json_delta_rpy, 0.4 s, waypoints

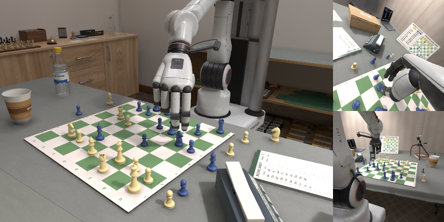R 516 152 89, 0 1 -100, 85 52 0, 28, tips 21 42 177, 34 91 178, 9 91 178, -14 57 94, -30 56 84. Base. Camera 1100 576 415, -71 -59 -38, -64 77 2

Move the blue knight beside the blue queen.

{"arm": {"position": {"x": -0.3, "y": -5.5, "z": -0.2}, "rotation": {"roll": -0.7, "pitch": 0.3, "yaw": -1.1}, "thumb": {"thumb_x": 0.2, "thumb_y": -0.1, "thumb_z": 0.0}, "index": {"index_x": 0.0, "index_y": 0.4, "index_z": 0.0}, "middle": {"middle_x": 0.0, "middle_y": 0.1, "middle_z": 0.0}, "ring": {"ring_x": 0.0, "ring_y": 0.1, "ring_z": 0.2}, "little": {"little_x": 0.3, "little_y": -0.1, "little_z": 0.0}}, "base": {"forward": 0.1, "left": 0.0, "turn_left": 0.0}}
